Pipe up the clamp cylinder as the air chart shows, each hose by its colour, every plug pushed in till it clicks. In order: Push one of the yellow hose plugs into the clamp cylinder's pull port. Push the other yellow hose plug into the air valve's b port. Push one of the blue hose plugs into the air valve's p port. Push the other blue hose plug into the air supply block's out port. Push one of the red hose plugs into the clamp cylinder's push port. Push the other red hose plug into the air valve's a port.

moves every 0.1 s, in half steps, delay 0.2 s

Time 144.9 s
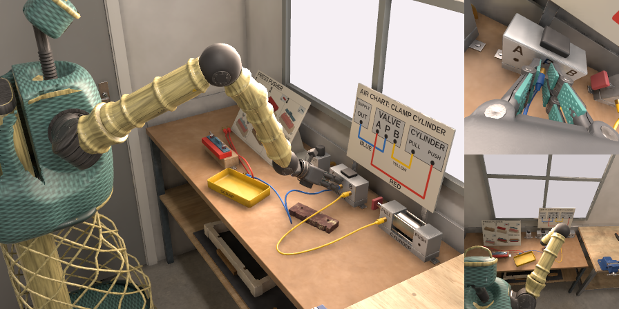C529 R579754652577557528545482412015e486619595

hold
R496490499
R487468496
R471446493500494500500
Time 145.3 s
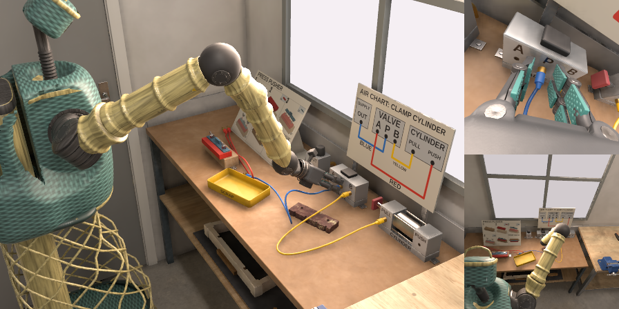C529 R579755652577557528545482412034e486619595

R456428493501482503500e450452430
R448428499501468503500e445466393
R447442509501458504500e450496370
R447456517502452507500e456524357
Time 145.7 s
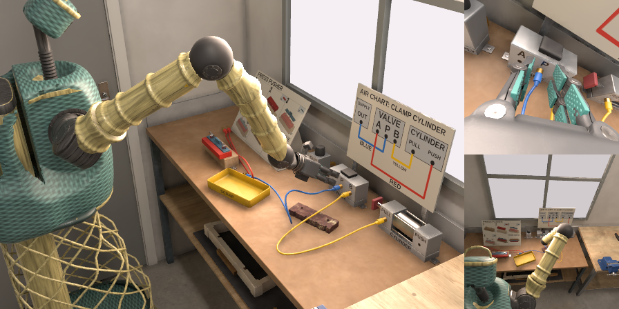C529 R573744650575558533550483415034e479611587

R444468527502450507500
R439472534502448507500
R438480537500446506500
R438486539500446506500
